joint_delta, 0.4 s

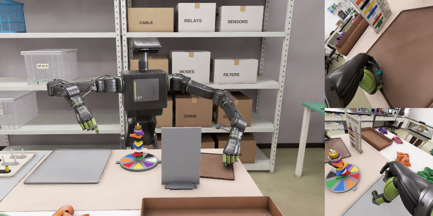R joints 94 84 -89 110 101 -53 21, 453 -320 202, -6 37 -93, 98 17 0, 40, tips 15 9 115, 15 85 116, 6 44 74, -10 40 66, -21 39 60. L joints 72 46 -87 57 112 -46 -46, 612 312 7, 0 -1 -100, -72 69 -1, 5, tips 17 -32 106, 19 -60 108, 7 -44 66, -9 -40 58, -21 -40 53. Torso joints 391. Base. Camera 1701 -311 642, -93 24 -26, 25 97 0

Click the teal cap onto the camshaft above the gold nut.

R500500500500500500500499t500500500i500499501m500500500r500500500l500500500 L543528487585455491590495t500493496i501509496m500500497r499499499l500499498 B500500500
